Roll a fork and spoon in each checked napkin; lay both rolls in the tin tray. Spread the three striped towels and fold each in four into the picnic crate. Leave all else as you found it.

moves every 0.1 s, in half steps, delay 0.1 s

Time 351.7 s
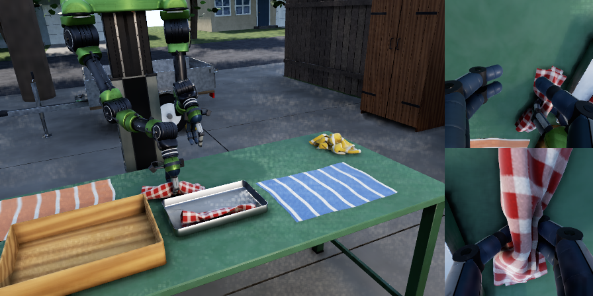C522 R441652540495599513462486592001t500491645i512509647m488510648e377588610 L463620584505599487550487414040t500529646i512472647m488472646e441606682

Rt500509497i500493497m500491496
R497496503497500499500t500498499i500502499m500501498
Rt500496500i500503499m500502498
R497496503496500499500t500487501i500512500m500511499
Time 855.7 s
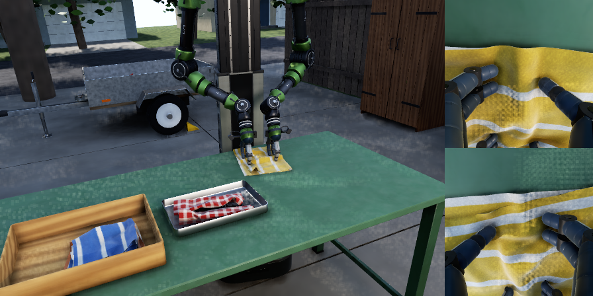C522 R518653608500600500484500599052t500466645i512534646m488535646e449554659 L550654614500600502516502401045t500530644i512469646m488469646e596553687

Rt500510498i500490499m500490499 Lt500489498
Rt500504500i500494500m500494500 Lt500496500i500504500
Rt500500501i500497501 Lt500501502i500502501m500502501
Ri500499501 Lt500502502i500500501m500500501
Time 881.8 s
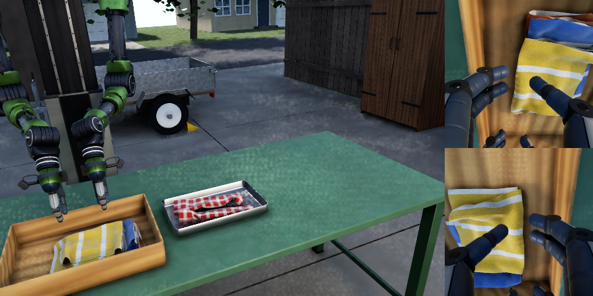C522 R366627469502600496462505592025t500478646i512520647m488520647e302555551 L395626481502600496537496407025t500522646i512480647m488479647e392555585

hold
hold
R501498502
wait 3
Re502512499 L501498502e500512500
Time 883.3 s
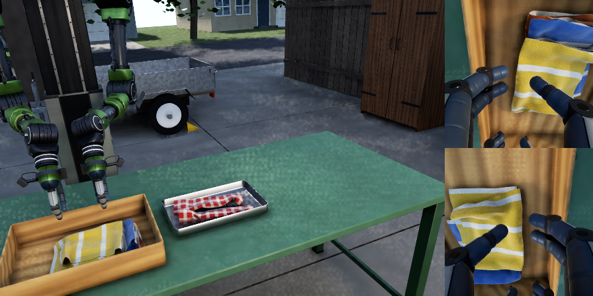C522 R366626469502600497462504593026t500478646i512521647m488521647e301564552 L396625481501600496537496407026t500522646i512479647m488479647e392563586

Re503552497 Le499552498
Re503552497 Le501554496
Re505554496 Le500554494
Re504554494 Le500554494
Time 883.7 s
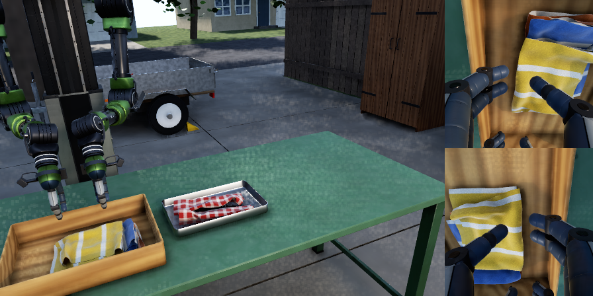C522 R366626469502600497462504593026t500478646i512521647m488521647e301572552 L396626481501600497537496407026t500522646i512479647m488479647e392571586

Re506554494 L499496503500498500500e499554492
Re507554491 Le499554490
Re509554490 Le500554489
Re509554490 Le500554487
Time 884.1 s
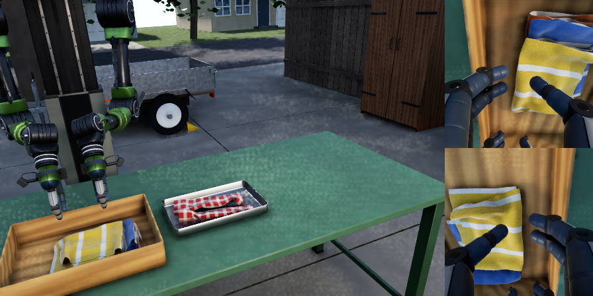C522 R366626469502600497462504593026t500478646i512521647m488521647e301581552 L395625482501600496538496408026t500522646i512479647m488479647e392580586

Re511554488 L500500500e499552485
Re511552488 Le499552485
Re512552487 Le500550483
Re512550487 Le500550483
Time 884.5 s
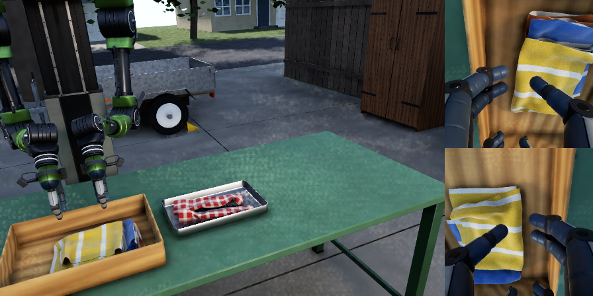C522 R366626469502600497462504593026t500478646i512521647m488521647e302590551 L396625481502600496538496408026t500522646i512479647m488479647e392589584

Re514550485 Le500550483
Re514550485 Le500550481
Re514544485 Le500544481
Re512538485 Le500538483
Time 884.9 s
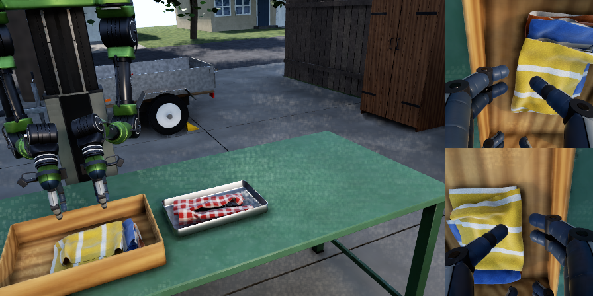C522 R366626469502600497462504593026t500478646i512521647m488521647e304599549 L396625481501600496538496408026t500522646i512479647m488479647e392598582

Re511530488 L499500503e499530485
Re509524490 Le500524489
R501502502
Re506514494 Le499514492
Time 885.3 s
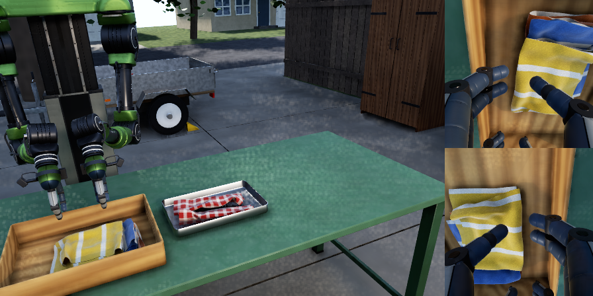C522 R366626469502600497462504593026t500478646i512521647m488521647e306604547 L395625481501600496538496408026t500522646i512479647m488479647e392604579

hold
hold
hold
hold
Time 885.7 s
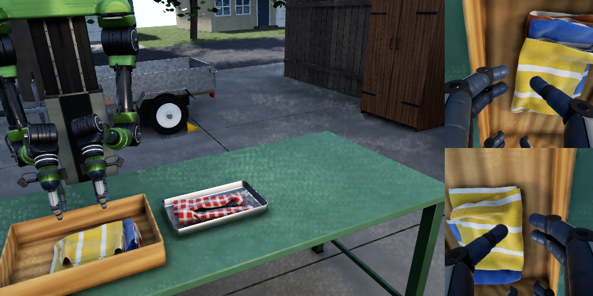C522 R366626469502600497462504593026t500478646i512521647m488521647e306606547 L395625481501600497538496408026t500522646i512479647m488479647e392605579

R505494490506502504500t500499500i500501500m500501500 L503498509t500501500i500498500m500499500
R513490476513504506500t500497500i500503500m500503500 L509494518t500504500i500496500m500496500
R524486453521508512500 L513488531500498500500i500495500
R532486440528510513500t500497500i500504500m500503500 L519484542500496500500i500497500
R535486430533512516500t500498500 L520482552498494501500t500505500i500495500m500495500
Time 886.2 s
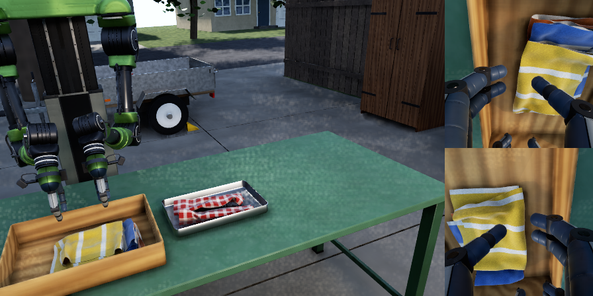C522 R368625466499600503464497593030t500476646i512523647m488523647e311604541 L396625484502600496538496408032t500525646i512476647m488476647e392606580

R536490428533512516500t500497500i500503500m500503500 L521482558497492499500t500503500i500497500m500496500
R535496426534512518500 L521482565497492499500t500508500i500492500m500492500
R537506423534514518500t500497500i500503500m500503500 L520482569497490499500t500503500i500497500m500497500
R534518427532514518500 L519482572496490499500t500509500i500491500m500491500
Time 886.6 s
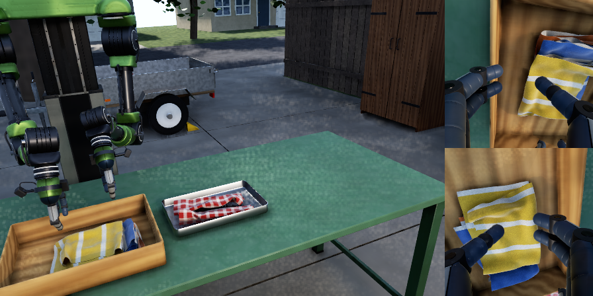C522 R374624454490597522472476593036t500473646i512526647m488526647e323593523 L400622492502600495542495409042t500530646i512471647m488471647e393608587

R531530432529512517500t500499500 L517484572496488499500t500501500i500499500m500499500
R522546448521508512500 L515484573495488498500t500508500i500491500m500492500
R513562466511506507500 L515484573495488498500t500501500i500499500m500499500
R505570485 L514486565495490498500t500509500i500491500m500491500
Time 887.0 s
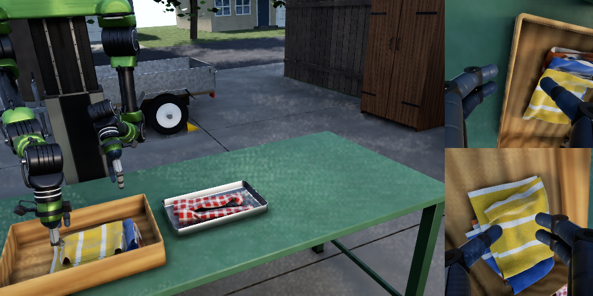C522 R379628443483590540481457588040t500471646i512528647m488528647e334575506 L403619504503600493547492412053t500536646i512466647m488466647e393609598

R501570496 L512490553497492499500
R498556501 L511496537500494500500
R499538503 L505498521500494500500
R499522503
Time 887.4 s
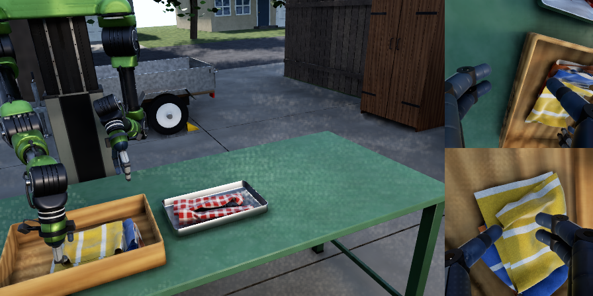C522 R380639441482589542483455588040t500471646i512528647m488528647e336570502 L406617513504599490552490415069t500544646i512458647m488458647e393609607

L499500504
hold
hold
hold
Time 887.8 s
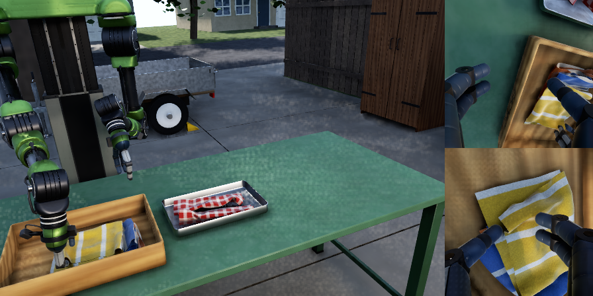C522 R380642441482589542483455588040t500471646i512528647m488528647e336570502 L406617514504599490553490416070t500544646i512457647m488457647e393609608

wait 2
R497498503
L498500501
hold
R497498503
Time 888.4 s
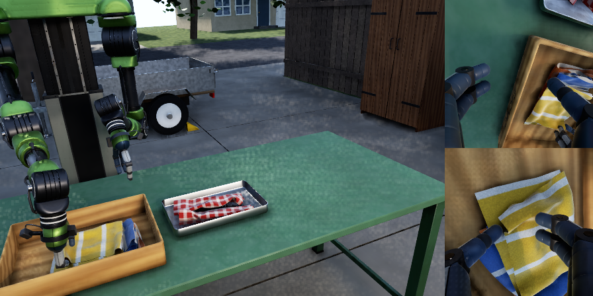C522 R380642441483589542483456588040t500471646i512528647m488528647e336570502 L406618514504599491553490416070t500544646i512457647m488457647e393609608

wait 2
R497500503
R497504503
R497508503
R496510506
R494506508
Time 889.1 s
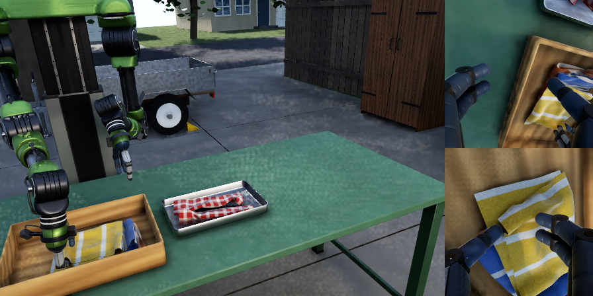C522 R379643441482589542483455588040t500471646i512528647m488528647e336570502 L406618514504599490553490416070t500544646i512457647m488457647e393609608

R492504513
R490500520
R490500525
R488500527
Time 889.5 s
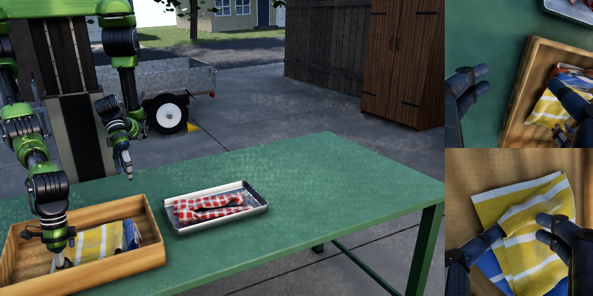C522 R379644442483589542483456588040t500471646i512528647m488528647e335573504 L406618514504599491553490416070t500544646i512457647m488457647e393609608

R489500523
R486500515
R482502509
R474502499
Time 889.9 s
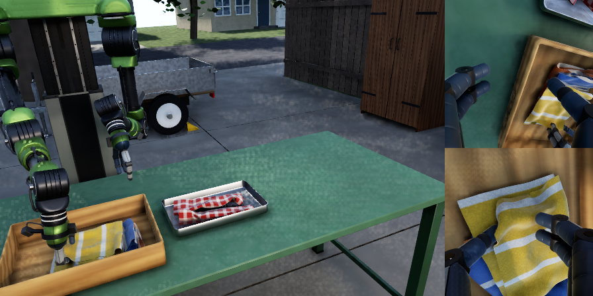C522 R377644446483589541483456588040t500471646i512528647m488528647e332578508 L406618514504599490553490416070t500544646i512457647m488457647e393609608

R468504494
R465502491
R465502491
R465502491
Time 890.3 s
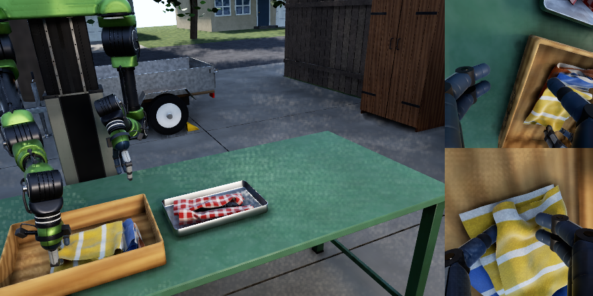C522 R373645445483589542483456588040t500471646i512528647m488528647e330580509 L406618514504599491553490416070t500544646i512457647m488457647e393609608

R465504491
R464504489
R464502487
R464500487
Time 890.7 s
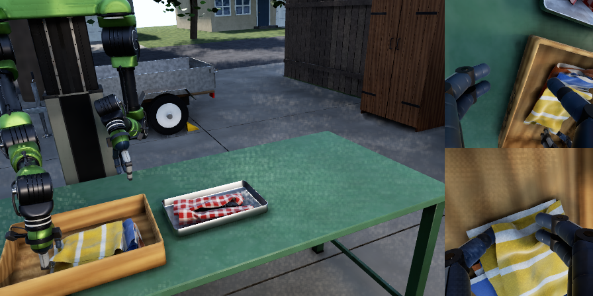C522 R367646444482589542483456588040t500471646i512528647m488528647e327582509 L406618514504599490553490416070t500544646i512457647m488457647e393609608

R466500489
R469500490
R474500492
R483500495
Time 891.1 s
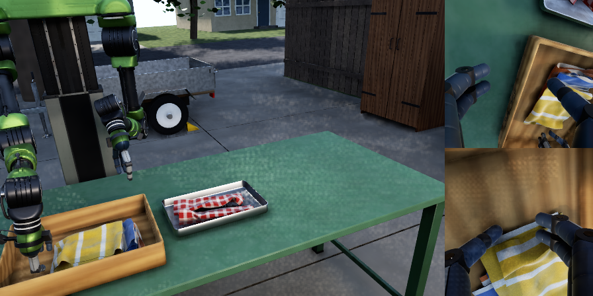C522 R361646441483589542483456588040t500471646i512528647m488528647e324583508 L406618514504599490553490416070t500544646i512457647m488457647e393609608

hold
hold
hold
R497482503t500499500m500501500
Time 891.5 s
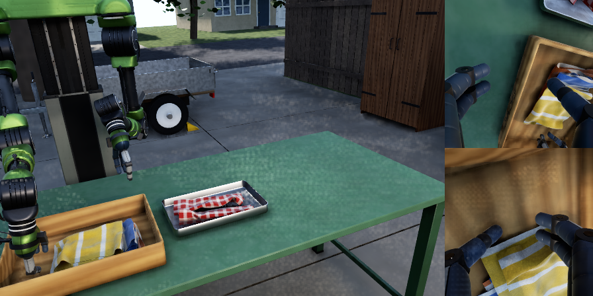C522 R359646440483589542483456588040t500471646i512528647m488528647e323583508 L406618514504599491553490416070t500544646i512457647m488457647e393609608

R496464506495500498500t500497500i500503500m500503500
R495440510490500495500
R491422518485500493500t500497500i500503500m500503500
R489414529480500492500t500496500i500504500m500504500
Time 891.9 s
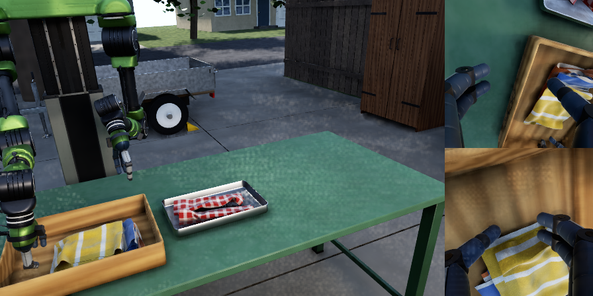C522 R359640441484591539482459589045t500468646i512530647m488530647e322585510 L406618514504599491553490416070t500544646i512457647m488457647e393609608

R486414543476500492500
R481422562473500488500t500495500i500505500m500505500
R477430578470500487500t500497500
R474444588470500487500t500495500i500505500m500505500
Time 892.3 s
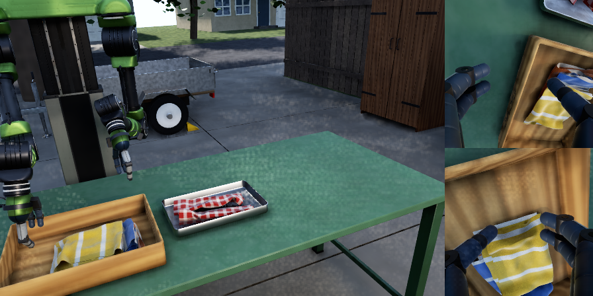C522 R357627448490596525480474594054t500464646i512535647m488535647e318593519 L406618514504599491553490416070t500544646i512457647m488457647e393609608

R472458590473500488500
R471470591475500490500t500495500i500505500m500505500
R471478591478500491500
R469484592478500491500t500497500i500504500m500504500
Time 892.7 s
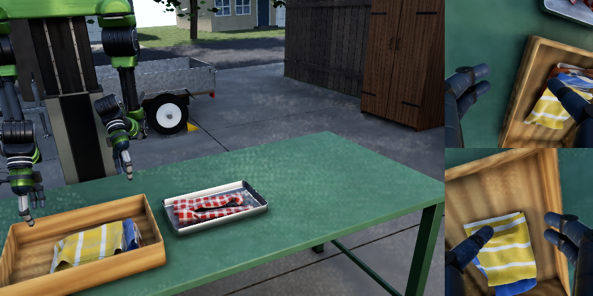C522 R352620462496600508479491597063t500459646i512539647m488539647e310603535 L406618514504599491553490416070t500544646i512457647m488457647e393609608

R468486596480500492500t500497500i500504500m500504500
R465490599480500492500
R465492599483500493500
R469494585485500495500
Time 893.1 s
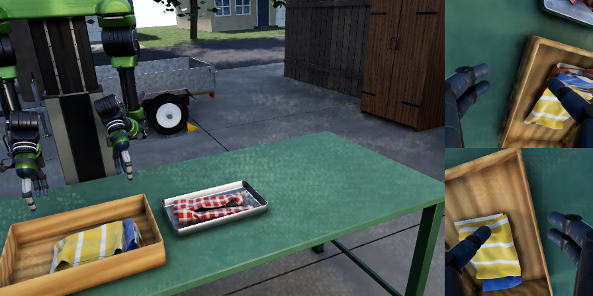C522 R347618477501600496479504598070t500456646i512543647m488543647e300608552 L406618514504599491553490416070t500544646i512457647m488457647e393609608

R476496566490500497500
R486498539
R494500519
hold
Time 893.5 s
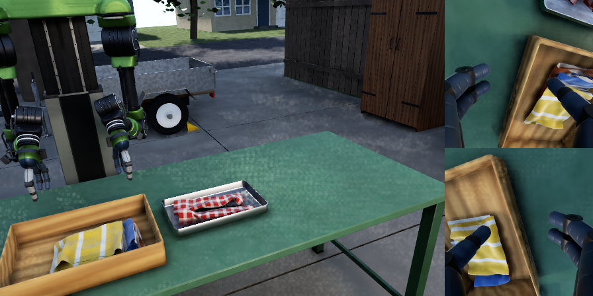C522 R344617487503599490479510597071t500456646i512544647m488544647e290609564 L406618514504599490553490416070t500544646i512457647m488457647e393609608

hold
hold
hold
R499496503 L499496503
R498488501e500492500 L499488503e501492497
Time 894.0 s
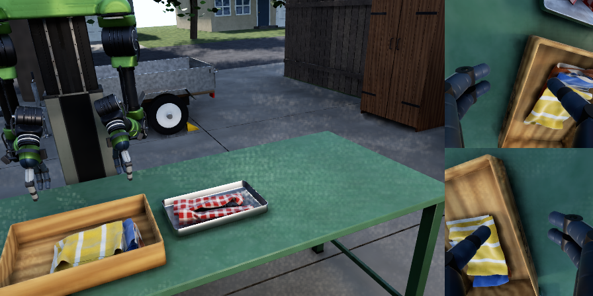C522 R344617488503600491479510597071t500456646i512544647m488544647e290609565 L406618514504599491553490416070t500544646i512457647m488457647e393609608

R498476501e500480500 L498476501e501480497
R498462501e498464501 L498462501e499464498
R499450503e500452500 L499450503e499452498
R499438503e501446497 L499440503e501446496
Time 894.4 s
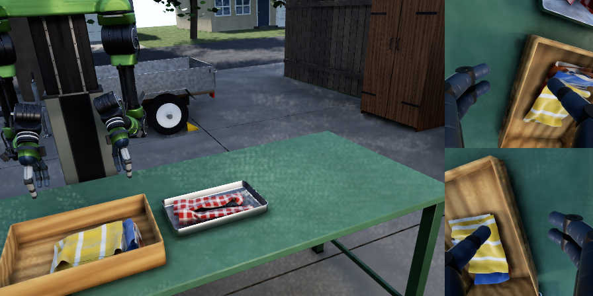C522 R344614487503600491479510597071t500456646i512544647m488544647e290607565 L406614514504599490553490416070t500544646i512457647m488457647e393607607

R501432502e504444494 L501432502e499444492
R501434502e503444497 L501434502e500444494
R501440502e502444499 L501440502e501444496
R499444503e498444501 L499444503e499444498
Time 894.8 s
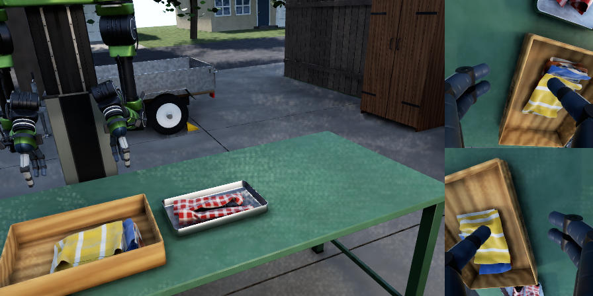C522 R344604487503599491479510597071t500456646i512544647m488544647e291597564 L406604514504599490553490416070t500544646i512457647m488457647e393597606

R499444503e498444501 L499444503e499444498
R499444503e498444501 L499442503e499444498
R499442503e500444500 L499442503e499444498
R501442502e500444500 L498442501e499444498
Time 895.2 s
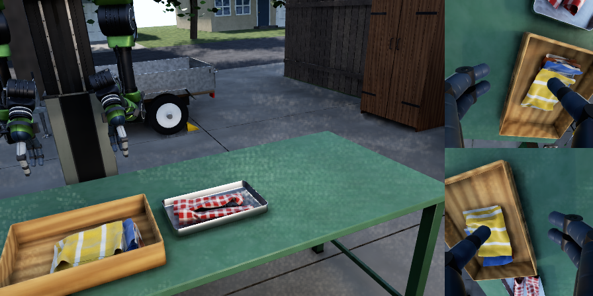C522 R344594488503600491479510597071t500456646i512544647m488544647e291588564 L406595514504599491553490416070t500544646i512457647m488457647e393588606

R500442500e500444500 L498442501e499444498
R500444500e498444501 L501444502e500444500
R498446501e499444503 L501446502e500444500
R499444503e499444503 L501444502e500444500
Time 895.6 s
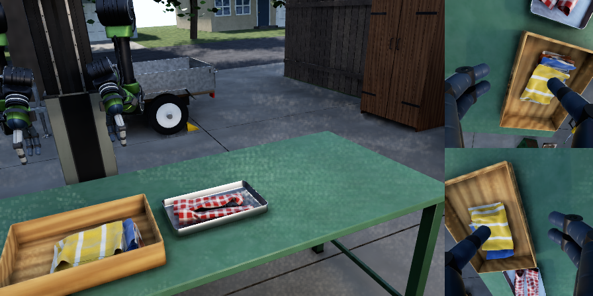C522 R344585487503600491479510597071t500456646i512544647m488544647e291579564 L406585514504599491553490416070t500544646i512457647m488457647e393579606

R499442503e498444501 L499442503e499444498
R499442503e500444500 L499442503e499444498
R499444503e498444501 L499444503e500444500
R499448503e497444503 L499448503e501444502
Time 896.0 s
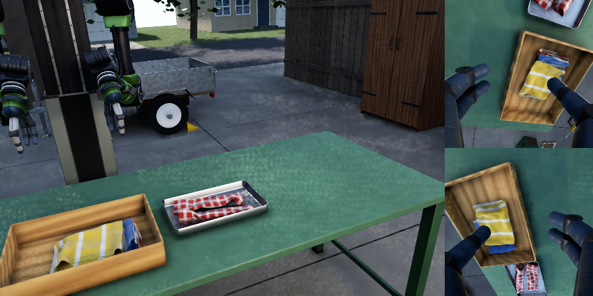C522 R344576487503600491479510597071t500456646i512544647m488544647e291570564 L406576514504599491553490416070t500544646i512457647m488457647e393570606

R499456503e494444506 L499456503e500444506
R499466503e494456506 L499468503e500456506
L499482503
hold
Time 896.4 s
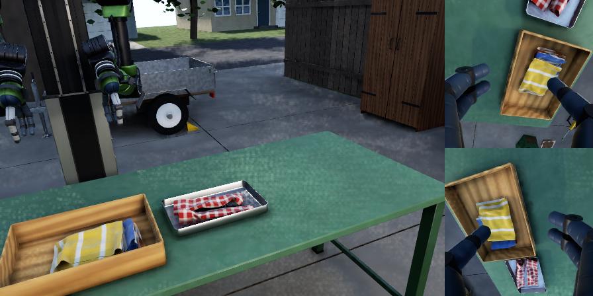C522 R344568487503600491479510597071t500456646i512544647m488544647e290561565 L406569514504599491553490416070t500544646i512457647m488457647e393561607

hold
hold
hold
hold
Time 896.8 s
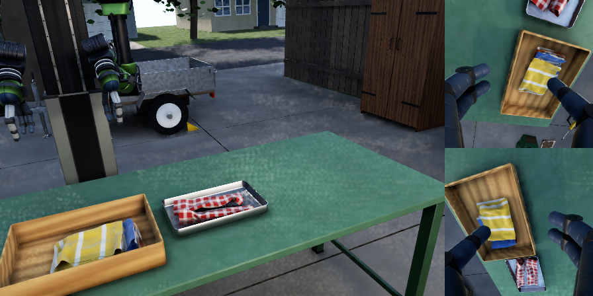C522 R344567487503600491479510597071t500456646i512544647m488544647e290560565 L406568514504599491553490416070t500544646i512457647m488457647e393559607

hold
hold
hold
R501498502
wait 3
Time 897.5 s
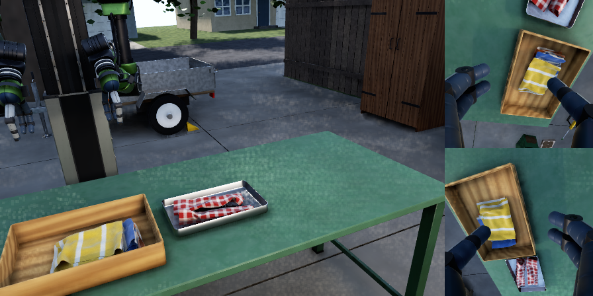C522 R344567487503600491479510597071t500456646i512544647m488544647e290560565 L406568514504599491553490416070t500544646i512457647m488457647e393559607

hold
hold
hold
hold
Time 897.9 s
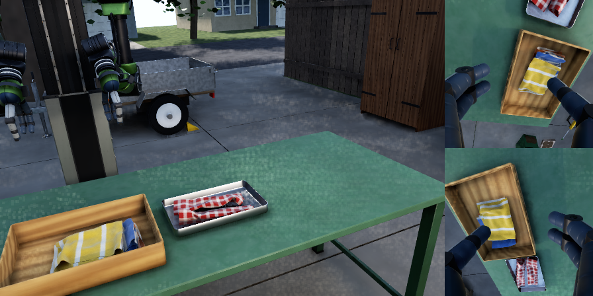C522 R344567487503600491479510597071t500456646i512544647m488544647e290560565 L406568514504599491553490416070t500544646i512457647m488457647e393559607

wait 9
L499498503
done
